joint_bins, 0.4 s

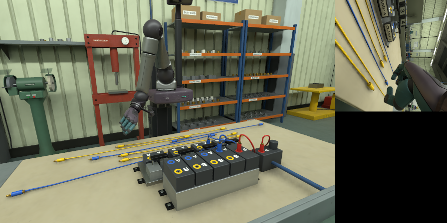R joints 34 49 -18 130 -13 -55 -38, 352 -350 895, 2 -68 -73, 100 -2 4, 10, tips 18 29 106, 17 65 108, 6 43 74, -10 40 66, -21 39 59. Torso joints 744. Base. Camera 1193 -436 1212, -90 35 -25, 37 93 -3

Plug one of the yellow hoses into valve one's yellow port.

133 145 132 120 131 120 122 27 128 128 128 128 128 128 128 128 128 128 128 128 128 128 128 129 128 128 128
